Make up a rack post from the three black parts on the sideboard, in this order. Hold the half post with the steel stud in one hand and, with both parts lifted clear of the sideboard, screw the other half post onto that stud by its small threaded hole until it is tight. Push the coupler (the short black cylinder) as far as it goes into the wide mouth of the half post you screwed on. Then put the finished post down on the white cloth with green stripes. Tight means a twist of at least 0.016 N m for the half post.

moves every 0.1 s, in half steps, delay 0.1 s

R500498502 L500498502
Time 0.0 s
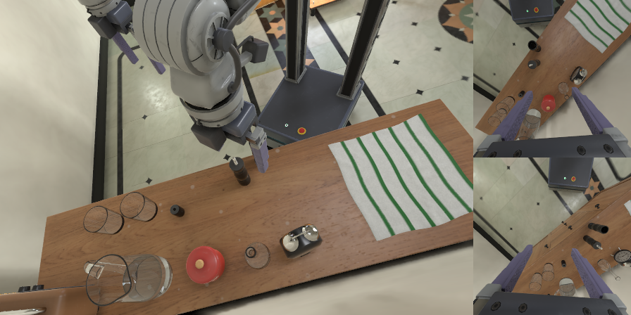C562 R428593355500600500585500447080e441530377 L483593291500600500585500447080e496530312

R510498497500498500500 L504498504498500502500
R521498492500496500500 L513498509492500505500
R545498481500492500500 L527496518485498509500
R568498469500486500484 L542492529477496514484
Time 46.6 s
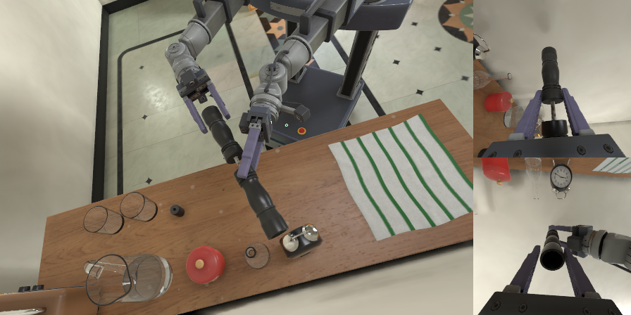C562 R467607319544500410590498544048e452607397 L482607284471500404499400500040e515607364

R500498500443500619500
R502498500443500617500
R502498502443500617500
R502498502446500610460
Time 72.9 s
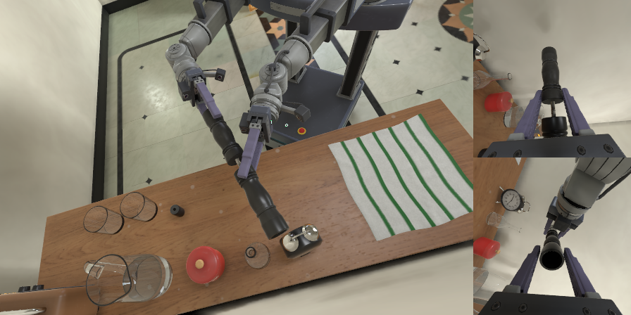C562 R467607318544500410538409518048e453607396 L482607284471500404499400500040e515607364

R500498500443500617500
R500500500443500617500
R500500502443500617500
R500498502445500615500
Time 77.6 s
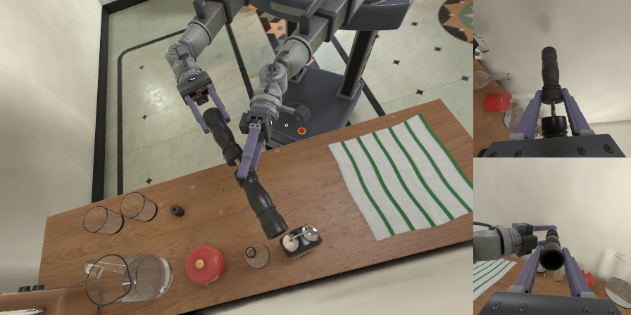C562 R468607317544500410411510456040e453607395 L482607284471500404499400500040e515607364

R500500500559502381500
R500500500557502383500
R500498500554502392510
R500498500535502429507
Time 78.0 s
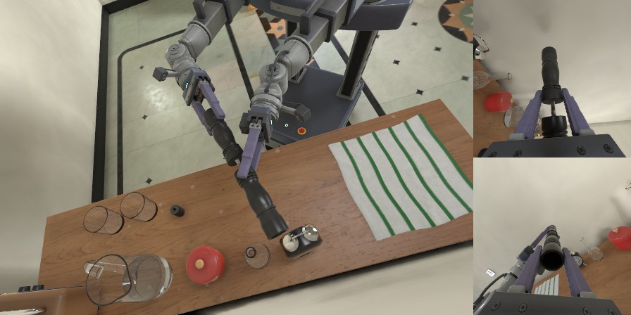C562 R468607317544500410451584476040e452607395 L482607284471500404499400500040e515607364

R500498500514502471500
hold
hold
hold
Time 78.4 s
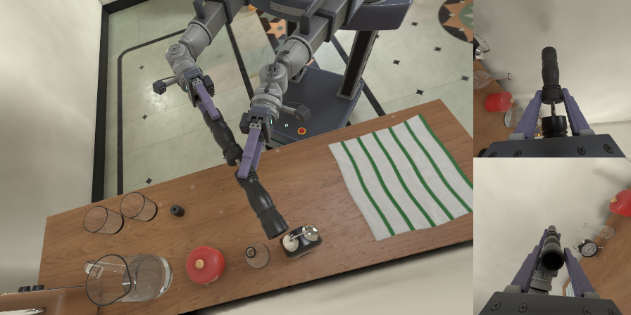C562 R467607317544500410480598490047e453607395 L482607284471500404499400500040e515607364

R500498502497500508500
R500498502477500546500
R500498502458500585500
R500498502446500608500
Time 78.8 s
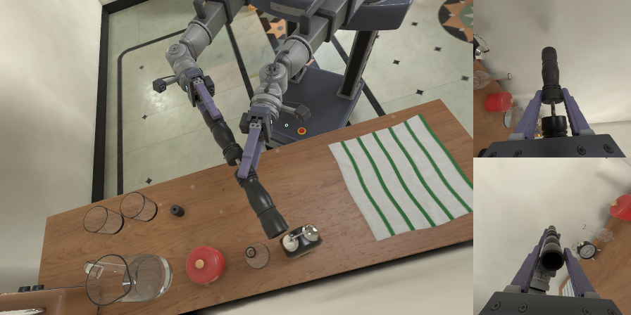C562 R467607317544500410469594485047e453607395 L482607284471500404499400500040e515607364

R502498500445500615500
R500498500443500617500
R500498500443500617500
R500498502443500615500
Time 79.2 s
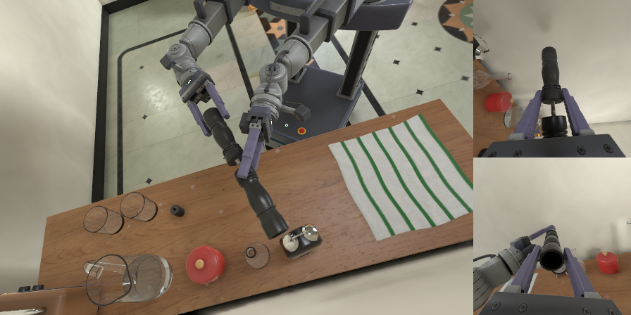C562 R468607317544500410420545461047e453607395 L482607284471500404499400500040e515607364

R502498502443500617500
R502498502443500617500
R500498500443500617500
R500498500443500617500
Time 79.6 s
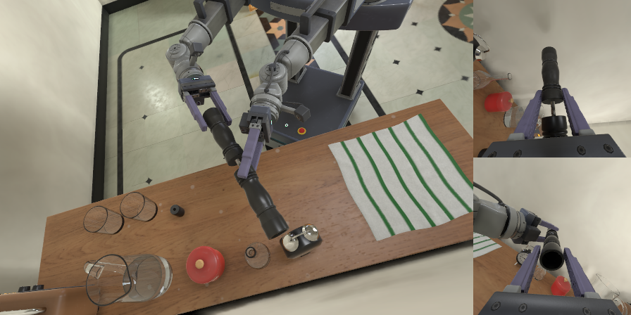C562 R468607317544500410418458460047e453607395 L482607284471500404499400500040e515607364

R500498502445500615500
R500498502445500617500
R500498502443500617500
R500498500443500619500
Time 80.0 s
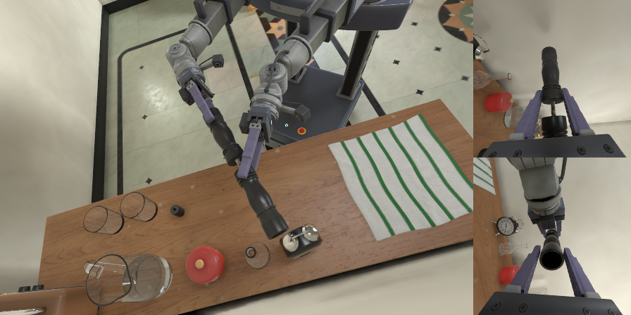C562 R468607317543500410488401494047e453607396 L482607284471500404499400500040e515607364

R500498500445500617500
R502500500443500617500
R502498502443498617500
R500498502443500617500
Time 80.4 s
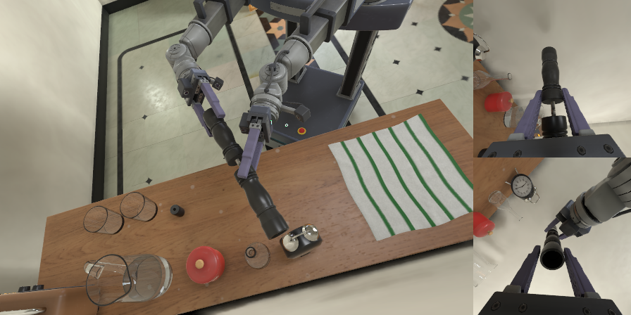C562 R467607317543500410563428530047e453607395 L482607284471500404499400500040e515607364

R498498502443500615500
R500498500443500617500
R502500500445500615500
R502500500443500617500
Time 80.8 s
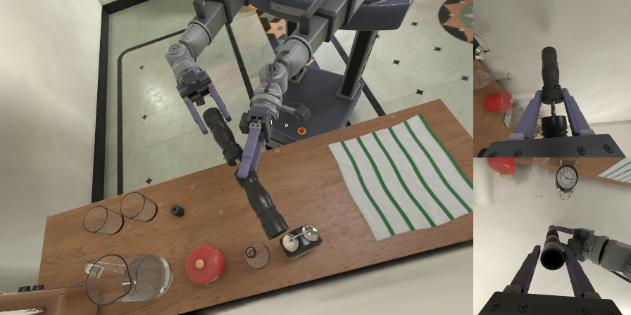C562 R467607317544500410589509544047e452607395 L482607284471500404499400500040e515607364

R500498502443500619500
R500498502443500617500
R500498502446500608460
R500496500463500573460
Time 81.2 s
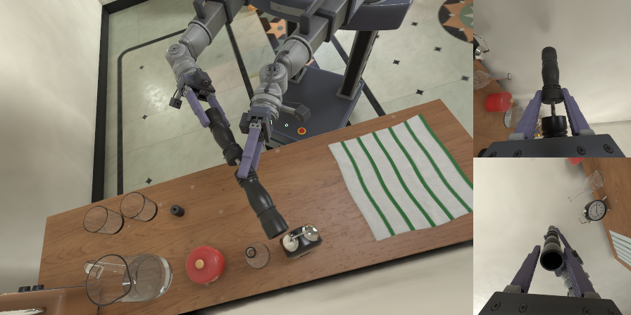C562 R467607317544500410549583524047e453607395 L482607284471500404499400500040e515607364

R500496500484500529460
hold
R502498502500500500460
R502498502500500500490
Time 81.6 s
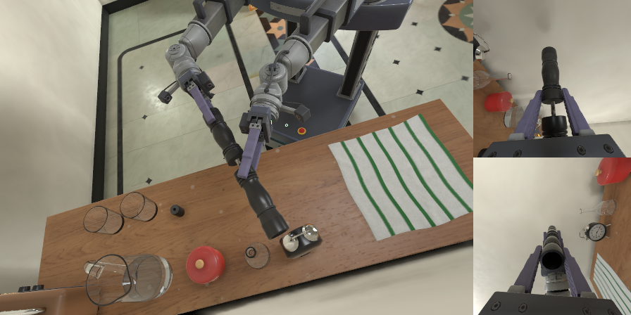C562 R467607317544500410520598510041e453607395 L482607284471500404499400500040e515607364

R502498502500500500490
R500498502500500500490
hold
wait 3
R500498500521500454500
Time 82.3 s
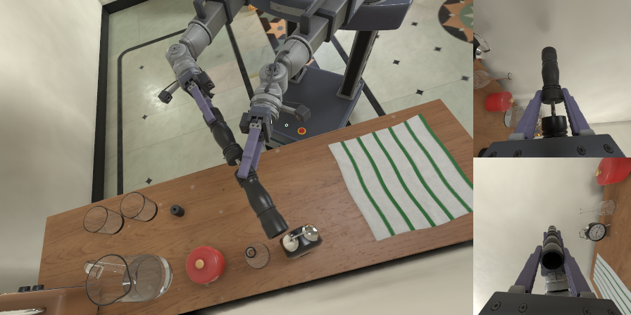C562 R467607317544500410520598510040e453607395 L482607284471500404499400500040e515607364

R500498500543500410500
R502498500555500385500
R502498502555500385500
R500496502555500383500
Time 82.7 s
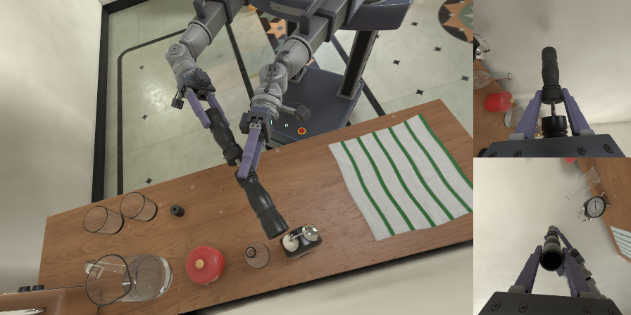C562 R468607317544500410569564534040e453607395 L482607284471500404499400500040e515607364

R500496500555500383500
R500496500557500381500
R500496500557502381500
R500496500555502383500
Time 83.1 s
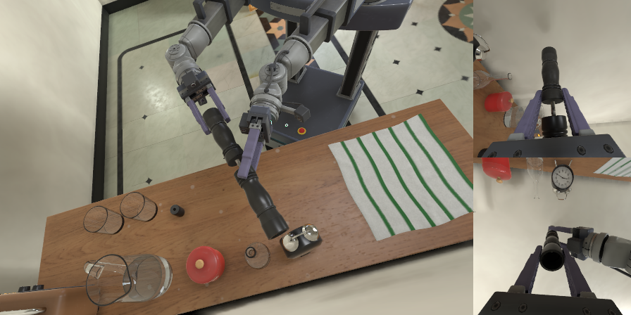C562 R468607317544501410588479543040e453607395 L482607284471500404499400500040e515607364

R500496500555502385500
R498496500555502383500
R498496500557502383500
R498496500557502383500
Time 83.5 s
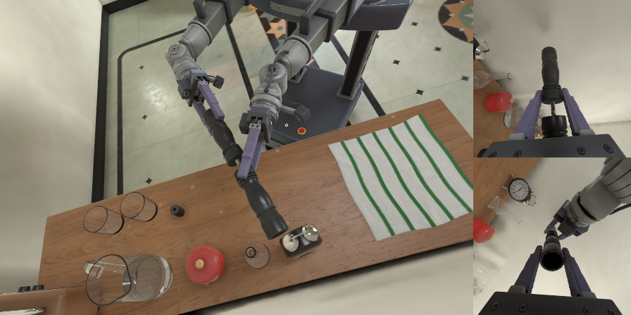C562 R468607317544500410550417524040e453607395 L482607284471500404499400500040e515607364

R500498500555502383500
R500498500557502383500
R500498500557502385500
R500498500557502385500
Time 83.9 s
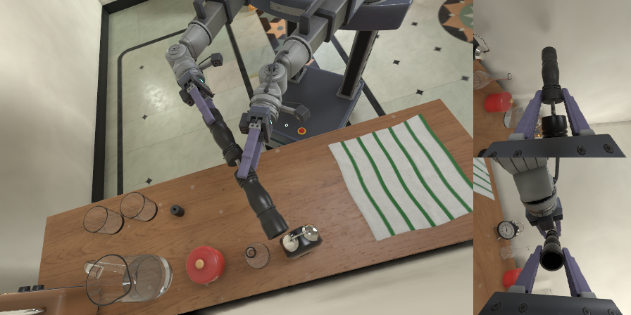C562 R468607317544500410472405486040e453607395 L482607284471500404499400500040e515607364

R498498500557502385500
R500500500557502383500
R500500500557502383500
R500500500557502383500
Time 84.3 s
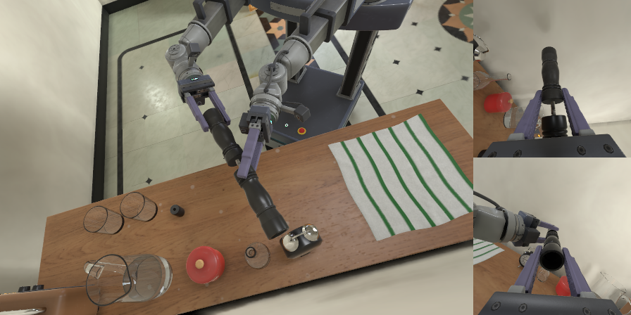C562 R468607317544500410413476457040e453607395 L482606284471500404498400501040e515607364

R500500500557502385500
R500500500557502383500
R500500500557502383500
R500500500557502383500
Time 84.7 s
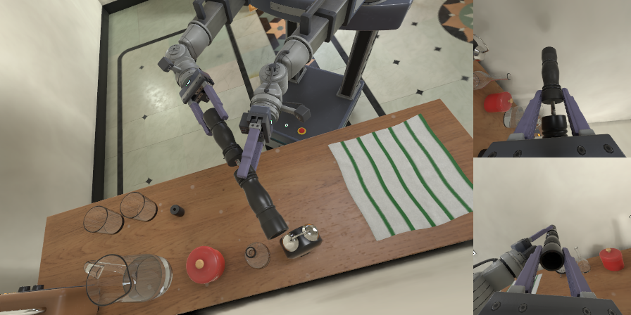C562 R468607317544500410429561465040e453607395 L482607284471500404498400501040e515607364

R500500500554502390510
R500500500537502427508
hold
R500498502504502494500
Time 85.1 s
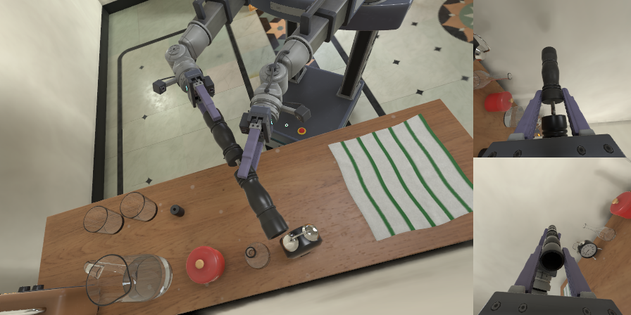C562 R468607317545500410480597490041e452607395 L482607284471500404499400500040e515607364

R500498502
hold
R500498500497500508500
R502498500477500546500
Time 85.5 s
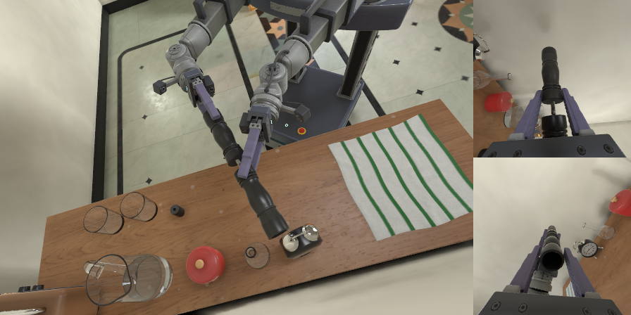C562 R468607317544500410480598490048e453607395 L482607284471500404499400500040e515607364

R502498502459500587500
R500498502446500610500
R500498502443500617500
R500498500443500617500
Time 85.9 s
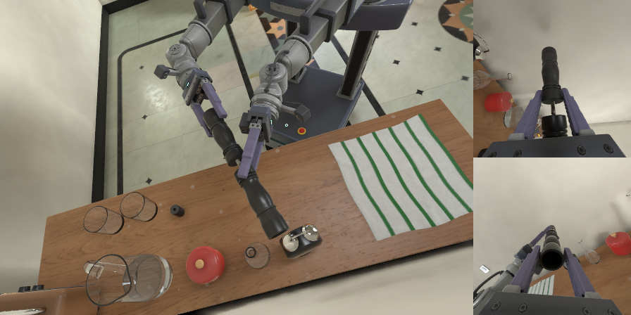C562 R468607317544500410431564466048e453607395 L482607284471500404499400500040e515607364

R500498500443500615500
R500498500443500617500
R500498502443500617500
R502498502443500617500
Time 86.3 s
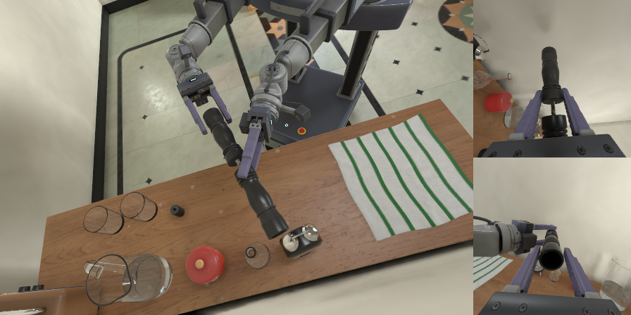C562 R468607317544500410410491457048e453607395 L482607284471500404499400500040e515607364

R502498502445498615500
R500498500443498617500
R500498500443500617500
R500498502443500617500
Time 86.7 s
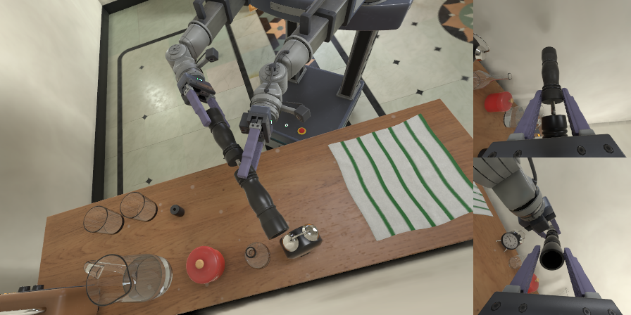C562 R468607317544500410459411480048e453607395 L482607284471500404499400500040e515607364

R502498502443500617500
R500498502443500617500
R500498500443500617500
R500498500443500617500
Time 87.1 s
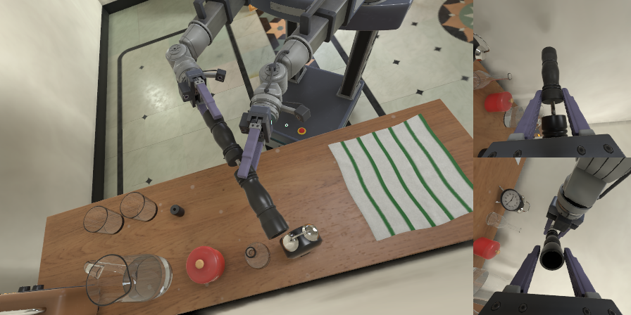C562 R468607317544500410537409518048e453607395 L482607284471500404499400500040e515607364

R500498500443500617500
R500498502443500617500
R500498502443500617500
R500498502443500617500
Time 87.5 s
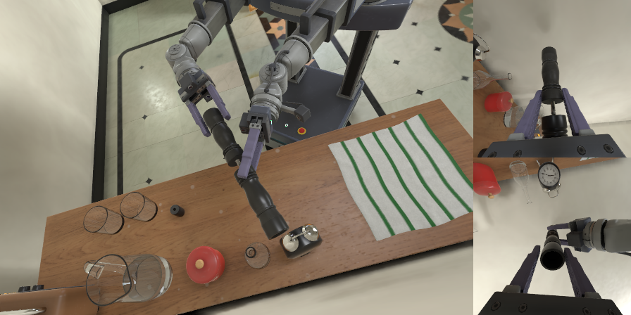C562 R468607317544500410587476543048e453607395 L482607284471500404499400500040e515607364

R500498500443500617500
R500498500443500617500
R502498502443500617500
R502498502443500615500
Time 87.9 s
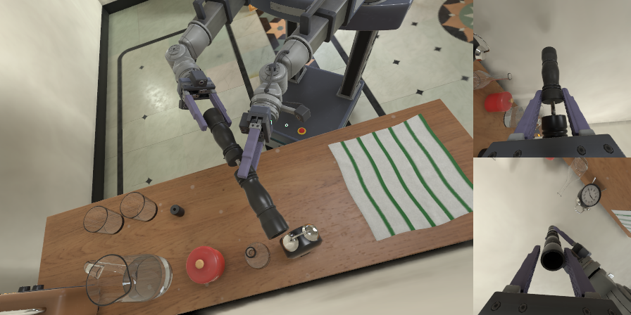C562 R467607317544500410571561535048e453607395 L482607284471500404499400500040e515607364

R502498502446500608460
R500498500465500571460
R500498500484500531460
hold
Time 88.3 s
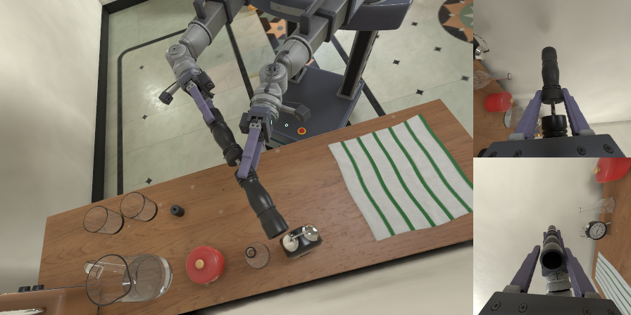C562 R468607317544500410520597510048e453607395 L482607284471500404499400500040e515607364

R500498502500500500460
R500498502500500500490
R500498502500500500490
R500498502500500500490
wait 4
R500498500523500454500
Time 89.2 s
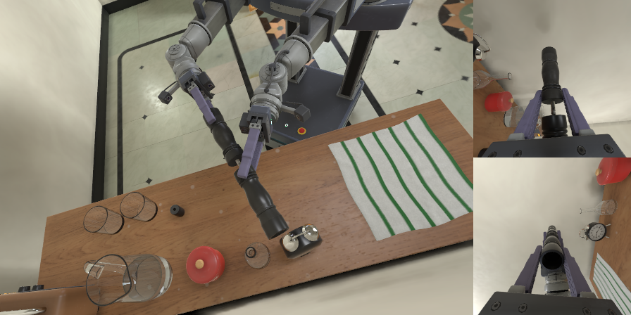C562 R468607317544500410519598510040e453607395 L482607284471500404499400500040e515607364

R500498500543500410500
R500498500555502385500
R500498502555502383500
R500496502557502381500
